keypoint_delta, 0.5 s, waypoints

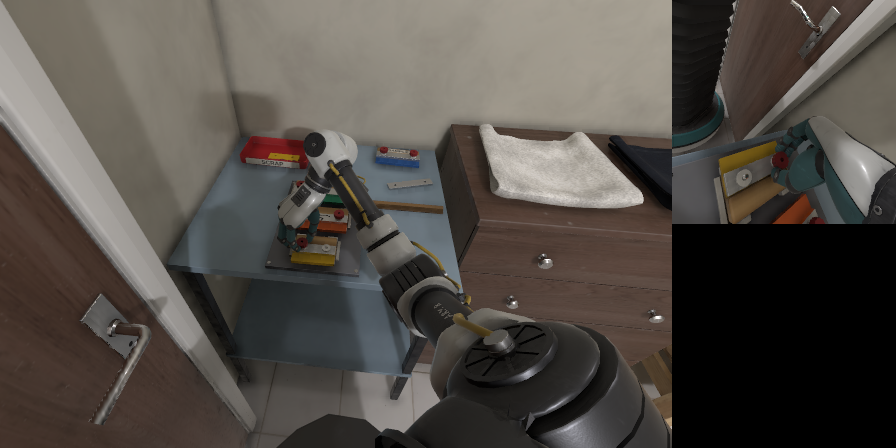R -68 553 483, 0 100 -1, -81 -1 -59, 21, tips 15 28 125, 24 64 126, 6 64 125, -10 40 66, -22 39 60. Base. Head -39 44. Camera 611, 1 72 70, 100 -2 0

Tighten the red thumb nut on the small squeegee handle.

R500501500492500479512501523t502522493i498489496m500491496r500500496l501500496 B500500500 E501500
